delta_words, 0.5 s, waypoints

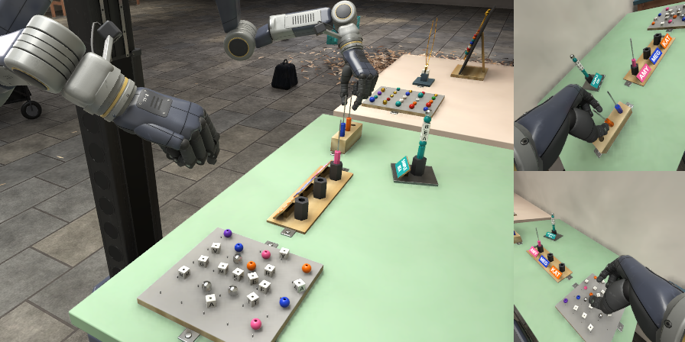R -90 283 579, 20 91 36, 97 -15 -17, 18, tips 15 24 125, 15 70 126, 6 43 75, -10 40 66, -22 39 60. L 249 381 1114, -17 98 -10, -52 0 86, 14, tips 15 -27 124, 15 -67 125, 6 -44 74, -10 -40 66, -21 -39 59. Base. Camera 487, 0 47 88, 100 0 0

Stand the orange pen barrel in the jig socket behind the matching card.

R right 0 open 1t500500500i500500500m500500500r500500501l501500500 L right 2 down 45 near 2 cw 1 close 1t500500500i499500500m500500499r500500500l500500499 B500500500
